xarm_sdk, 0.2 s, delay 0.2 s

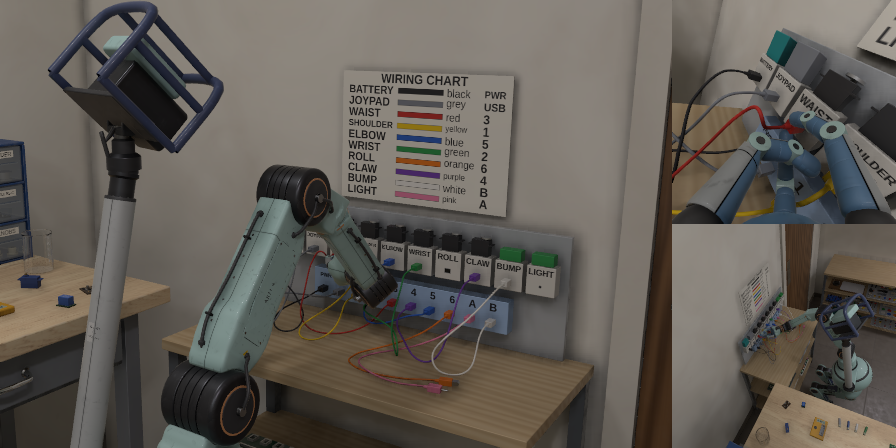R 619 168 166, 62 79 0, 79 -62 -1, 25, tips 0 28 102, 13 9 149, -14 11 149. Base. Camera -941 -801 652, 83 51 -22, 53 -85 1
arm.set_servo_cartesian([619.5, 168.2, 165.7, -86.6, -89.6, -41.7])
arm.set_gripper_position(147)
arm.move_thumb(0.0, 28.1, 102.1)
arm.move_index(12.5, 8.6, 148.9)
arm.move_middle(-13.7, 10.9, 148.9)
base.move(0.0, 0.0, 0.0)

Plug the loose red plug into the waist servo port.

arm.set_servo_cartesian([618.2, 167.9, 165.7, -73.6, -89.7, -54.6])
arm.set_gripper_position(134)
arm.move_thumb(0.0, 28.1, 101.4)
arm.move_index(11.5, 8.1, 148.1)
arm.move_middle(-6.7, 14.2, 144.1)
